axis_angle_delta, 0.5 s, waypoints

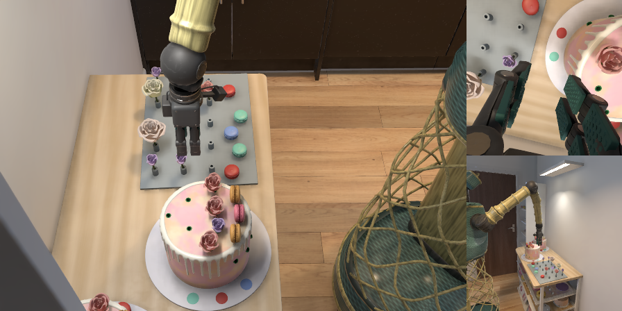R 666 -381 241, 3 0 -100, 54 84 1, 43. Camera 1009 277 1169, -34 -49 -80, -82 58 0

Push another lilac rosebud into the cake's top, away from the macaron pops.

position: -2.8 -6.8 -7.8; rotation: -0.68 -0.51 0.53 1.5
